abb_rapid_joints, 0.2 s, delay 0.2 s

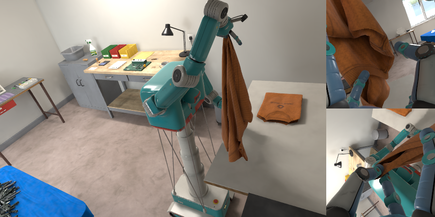R joints 123 33 -26 37 115 -115 -173, 394 -62 1634, -11 70 -70, -51 -65 -57, 0, tips 0 -2 123, 75 0 122, 0 4 127, -75 0 122. L joints 6 14 -23 84 -55 77 -172, 322 42 1015, -11 -94 31, -93 21 32, 59, tips 0 36 123, 95 0 110, 0 -36 123, -93 0 112. Torso joints 593. Base. Camera 759 -1075 2000, -54 65 -54, 84 50 -23
T_ROB_R: MoveAbsJ [123.2,32.8,-26.2,37.5,114.8,-115.3,-172.7], vmax, fine, tool0;
T_ROB_R: g_MoveTo 0.0;
T_ROB_R: Set_thumb [0.0,-2.2,123.1];
T_ROB_R: Set_index [75.1,0.0,121.8];
T_ROB_R: Set_middle [0.0,4.0,127.0];
T_ROB_R: Set_ring [-75.2,0.0,121.8];
T_ROB_L: MoveAbsJ [5.8,13.7,-23.0,83.7,-54.8,77.1,-172.0], vmax, fine, tool0;
T_ROB_L: g_MoveTo 59.1;
T_ROB_L: Set_thumb [0.0,36.0,123.1];
T_ROB_L: Set_index [94.8,0.0,109.9];
T_ROB_L: Set_middle [0.0,-36.5,122.9];
T_ROB_L: Set_ring [-92.8,0.0,111.5];
Set_torso [593.1];
Set_base [0.0,0.0,0.0];

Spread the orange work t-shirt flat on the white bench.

T_ROB_R: MoveAbsJ [123.3,32.8,-26.2,37.5,114.8,-115.3,-172.7], vmax, fine, tool0;
T_ROB_R: Set_thumb [0.0,27.8,96.3];
T_ROB_R: Set_index [75.8,0.0,122.0];
T_ROB_R: Set_middle [0.0,-44.4,80.0];
T_ROB_R: Set_ring [-75.6,0.0,121.4];
T_ROB_L: MoveAbsJ [5.3,11.1,-24.5,85.4,-57.3,74.2,-171.0], vmax, fine, tool0;
T_ROB_L: g_MoveTo 59.3;
T_ROB_L: Set_thumb [0.0,36.0,123.3];
T_ROB_L: Set_index [96.8,0.0,107.9];
T_ROB_L: Set_middle [0.0,-36.9,123.0];
T_ROB_L: Set_ring [-96.3,0.0,108.2];
Set_base [0.1,0.0,0.0];
